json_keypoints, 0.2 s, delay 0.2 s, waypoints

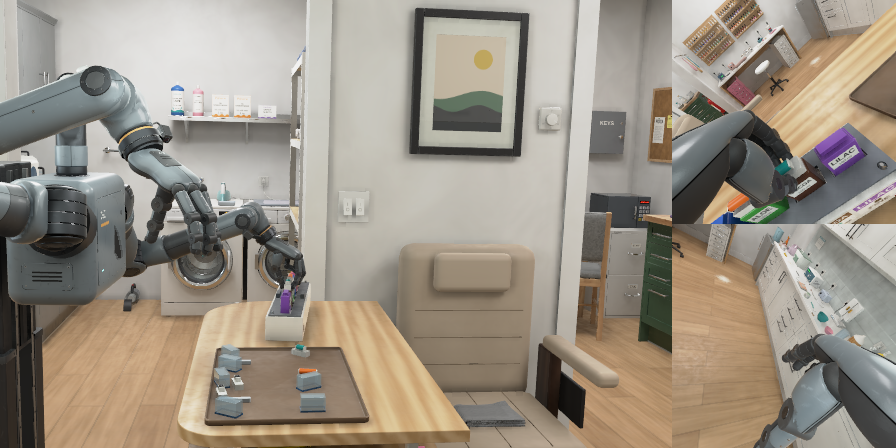R 346 -456 1260, 0 1 -100, 83 -56 0, 96, tips 17 -13 122, 29 106 123, 6 107 125, -18 107 121. L 494 461 996, 5 0 -100, -100 7 -5, 12, tips 15 -30 123, 25 -58 124, 6 -58 124, -14 -43 56. Base. Camera 520 -1507 1424, 5 99 -13, 100 -5 3
{"right": {"points": [345.1, -457.3, 1380.0, 297.4, -423.8, 1260.2, 393.9, -488.2, 1259.9], "thumb": [16.9, -12.7, 121.9], "index": [29.1, 106.0, 123.5], "middle": [5.6, 107.0, 124.6], "ring": [-18.0, 106.8, 121.1]}, "left": {"points": [488.1, 461.5, 1116.1, 478.4, 462.5, 995.4, 509.9, 460.2, 997.0], "thumb": [14.9, -29.9, 123.3], "index": [24.5, -58.3, 123.9], "middle": [5.6, -57.8, 123.8], "ring": [-13.6, -42.8, 56.3]}, "base": [0.0, 0.0, 0.000]}

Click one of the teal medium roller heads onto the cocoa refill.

{"right": {"points": [348.3, -454.2, 1380.0, 300.2, -421.0, 1260.2, 396.7, -485.4, 1259.8], "thumb": [16.8, -12.7, 121.9]}, "left": {"points": [488.6, 463.0, 1118.2, 481.8, 462.2, 997.9, 502.6, 460.7, 998.5], "thumb": [22.0, -69.3, 104.3], "index": [22.6, -40.7, 116.2], "middle": [5.6, -39.3, 114.5], "ring": [-13.4, -42.9, 56.3]}, "base": [-0.5, 0.0, 0.000]}
